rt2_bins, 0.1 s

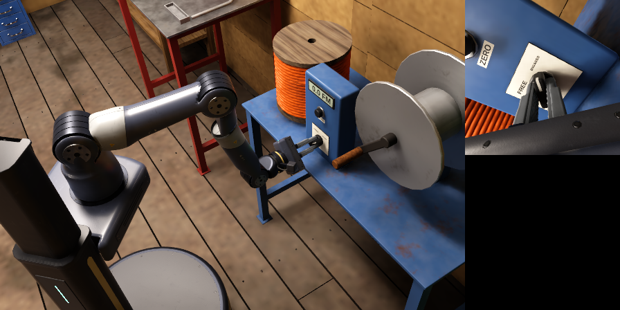R 423 -544 800, 71 -71 0, -50 -50 -71, 14. Camera -636 -690 1865, 65 26 -71, 26 -96 -12

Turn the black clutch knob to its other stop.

0 127 129 128 129 129 128 130
